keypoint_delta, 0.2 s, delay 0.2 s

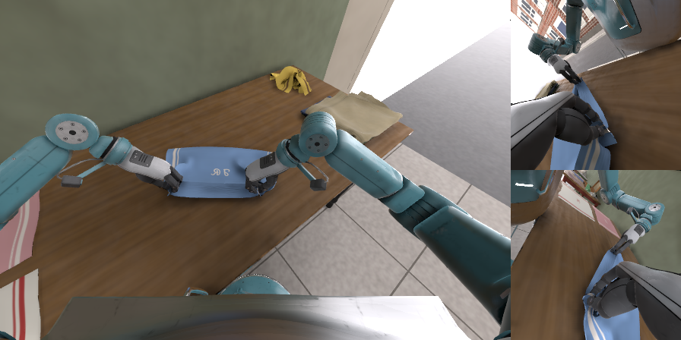R 15 423 231, 0 100 0, -100 0 2, 0, tips 18 47 122, 19 62 124, 4 47 124. L -245 423 235, 0 100 0, -100 0 1, 0, tips 16 -48 123, 21 -61 124, 4 -55 125. Base. Head 0 55. Camera 1279, 0 82 57, 100 0 0

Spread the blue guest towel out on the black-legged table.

R504465515493500511493499510t503528484i500481492m502489494 L495465515509500511509498511t505469480i499518492m501513494 B500500500
